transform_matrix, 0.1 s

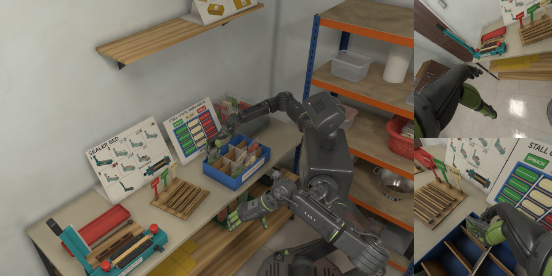R 528 -292 102, 1 46 -89, 97 -21 -10, 22, tips 15 28 124, 24 66 125, 6 66 125, -10 40 66, -21 39 59. L 308 359 344, 0 0 -100, -100 0 0, 96, tips 15 12 123, 21 -106 124, 4 -106 125, -13 -107 122, -28 -104 102. Base. Camera 289 1212 1361, 14 -79 -60, -99 -15 -4
right matrix: 0.230 0.973 0.005 0.528 0.864 -0.207 0.460 -0.292 0.448 -0.101 -0.888 0.102; gripper: 0.022; thumb: 0.015 0.028 0.124; index: 0.024 0.066 0.125; middle: 0.006 0.066 0.125; ring: -0.010 0.040 0.066; little: -0.021 0.039 0.059
left matrix: 0.000 -1.000 -0.001 0.308 -1.000 0.000 -0.001 0.359 0.001 0.001 -1.000 0.344; gripper: 0.096; thumb: 0.015 0.012 0.123; index: 0.021 -0.106 0.124; middle: 0.004 -0.106 0.125; ring: -0.013 -0.107 0.122; little: -0.028 -0.104 0.102
base: 0.000 0.000 0.000

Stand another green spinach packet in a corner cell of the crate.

right matrix: 0.230 0.973 0.006 0.528 0.864 -0.207 0.460 -0.292 0.448 -0.101 -0.888 0.105; gripper: 0.039; thumb: 0.015 0.021 0.124; index: 0.025 0.073 0.125; middle: 0.007 0.073 0.125; little: -0.021 0.040 0.059
left matrix: 0.000 -1.000 0.000 0.307 -1.000 0.000 -0.001 0.359 0.001 0.000 -1.000 0.345
base: 0.000 0.000 0.001
